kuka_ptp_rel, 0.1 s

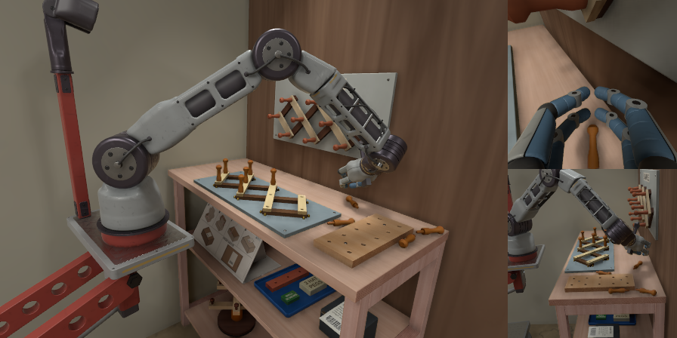R joints 42 50 83 63 68 -38, 918 -276 70, 53 63 -56, 76 -65 0, 5, tips 19 -10 147, 18 11 146, -18 11 147, -18 -11 146. Torso joints 375. Base. Camera 18 -700 371, 69 67 -28, 70 -71 2

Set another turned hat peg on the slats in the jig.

PTP_REL {A1 0.01, A2 0.38, A3 -0.05, A4 0.11, A5 -0.14, A6 -0.31}
GRIP(5.4)
